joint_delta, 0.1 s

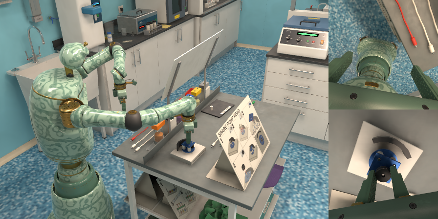R joints 103 36 -93 56 -122 109 -2, 634 -332 97, 0 0 -100, 23 97 0, 27. L joints 124 12 -96 115 -98 96 -109, 348 -6 169, 0 0 -100, 0 -100 0, 110. Torso joints 270. Base. Camera 213 -1588 1030, 20 85 -49, 97 -26 -4

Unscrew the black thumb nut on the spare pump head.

R516502469505532478202495 B500500500
